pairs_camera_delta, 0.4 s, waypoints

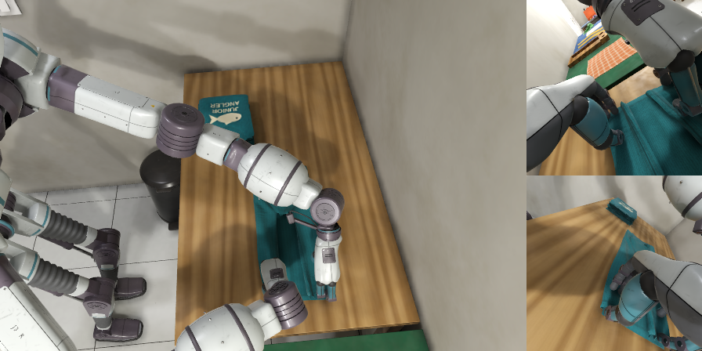R 24 322 1192, 1 55 83, -8 -83 55, 37, tips 22 29 153, 30 86 155, 6 87 155. L 166 308 1195, 3 60 80, -10 -79 60, 37, tips 21 -29 154, 30 -87 155, 6 -87 155. Base. Camera 1181, -3 -58 -81

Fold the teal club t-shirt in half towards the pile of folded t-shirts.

R: position x=+0 y=+2 z=+3 rotation rx=+0.1 ry=+0.2 rz=-0.2 grip=+1 thumb thumb_x=+0 thumb_y=+0 thumb_z=+0 index index_x=+0 index_y=+0 index_z=+0 middle middle_x=+0 middle_y=+0 middle_z=+0 | L: position x=+0 y=+2 z=+3 rotation rx=-0.7 ry=+0.3 rz=-0.1 grip=-1 thumb thumb_x=+0 thumb_y=+0 thumb_z=+0 index index_x=+0 index_y=+0 index_z=+0 middle middle_x=+0 middle_y=+0 middle_z=+0 | base forward=+0 left=+0 turn_left=+0.0
